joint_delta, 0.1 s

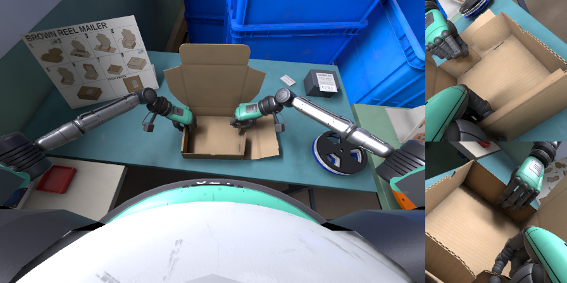R joints 34 42 -58 83 95 -51 -71, 422 -109 43, 2 13 -99, 9 99 13, 0, tips 18 35 107, 20 49 107, 6 45 62, -10 43 56, -22 42 51. L joints 38 41 -64 84 88 -55 -67, 411 112 33, 0 0 -100, 0 100 0, 4, tips 15 -38 123, 19 -56 125, 5 -57 125, -12 -59 120, -27 -58 109. Torso joints 389. Base. Head 0 63. Camera 68 0 627, 44 0 -90, 0 -100 0

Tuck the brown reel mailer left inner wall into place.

R499499500498502500497500t500499500i500501500m500499501r500499500l501500500 L500498500497500501499496t502486494i501509497m499507497r500499501l500501500
